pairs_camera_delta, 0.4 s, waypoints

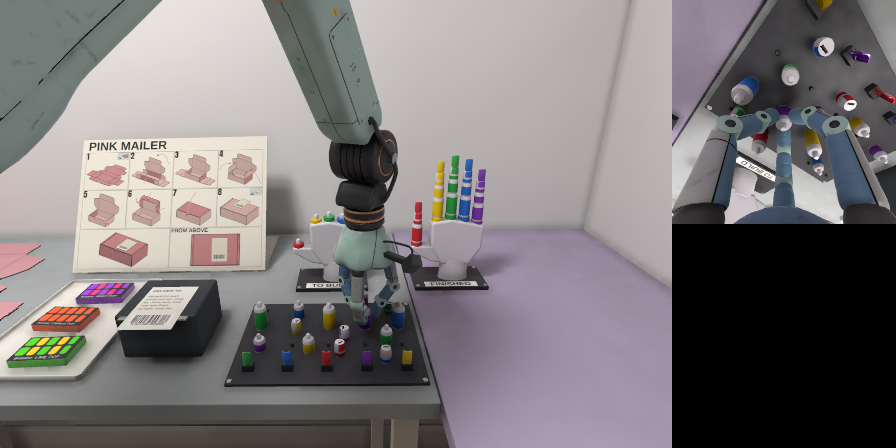R 46 139 644, 3 93 36, -97 11 -20, 14, tips 0 -15 147, 13 7 147, -13 7 147. Base. Camera 400, -3 -93 -36

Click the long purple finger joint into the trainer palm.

position x=-1 y=-30 z=-4 grip=-14 thumb thumb_x=+0 thumb_y=+9 thumb_z=-4 index index_x=-10 index_y=-6 index_z=-6 middle middle_x=+11 middle_y=-6 middle_z=-7 | base forward=-1 left=+0 turn_left=+0.0
